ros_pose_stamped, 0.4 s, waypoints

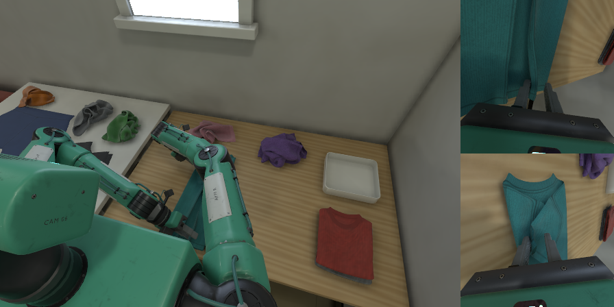R 609 82 41, -1 -65 -76, 0 -76 65, 28. L 307 2 36, -1 -64 -77, 0 -77 64, 28. Base. Camera 50 -264 871, 60 22 -77, 28 -96 -5
right_pose: {position: {x: 0.6088, y: 0.0815, z: 0.0408}, orientation: {x: 0.939, y: 0.000, z: -0.003, w: 0.344}}
right_gripper: {position: 0.0278}
left_pose: {position: {x: 0.3070, y: 0.0015, z: 0.0361}, orientation: {x: 0.940, y: -0.001, z: -0.007, w: 0.341}}
left_gripper: {position: 0.0276}
base: {forward: 0.0000, left: 0.0000, turn_left: 0.000}

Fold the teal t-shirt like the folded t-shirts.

right_pose: {position: {x: 0.6085, y: 0.0879, z: 0.0571}, orientation: {x: 0.955, y: 0.000, z: -0.003, w: 0.298}}
left_pose: {position: {x: 0.3073, y: 0.0208, z: 0.0399}, orientation: {x: 0.940, y: -0.001, z: -0.007, w: 0.341}}
